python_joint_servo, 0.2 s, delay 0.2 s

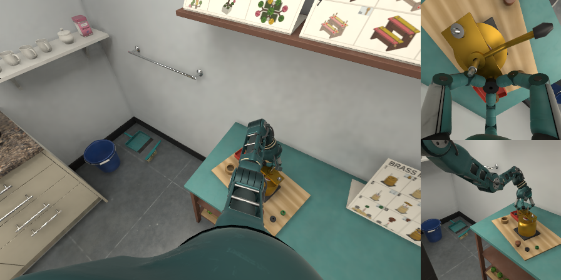R joints -2 43 46 -40 -89 -90, 603 -49 170, 0 0 -100, -4 100 0, 23, tips 0 -19 135, 17 10 135, -17 10 135. Torso joints 830. Base. Camera 100 27 918, 58 22 -78, 35 -93 0
arm.servo_j([-0.041, 0.751, 0.809, -0.697, -1.558, -1.563])
arm.gripper.move(0.023)
arm.move_thumb(0.000, -0.019, 0.135)
arm.move_index(0.017, 0.010, 0.135)
arm.move_middle(-0.017, 0.010, 0.135)
torso.move(0.830)
base.move(0.000, 0.000, 0.000)

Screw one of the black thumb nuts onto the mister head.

arm.servo_j([-0.033, 0.668, 0.975, -0.666, -1.457, -1.829])
arm.gripper.move(0.026)
arm.move_thumb(0.000, -0.022, 0.134)
arm.move_index(0.018, 0.010, 0.134)
arm.move_middle(-0.019, 0.011, 0.134)
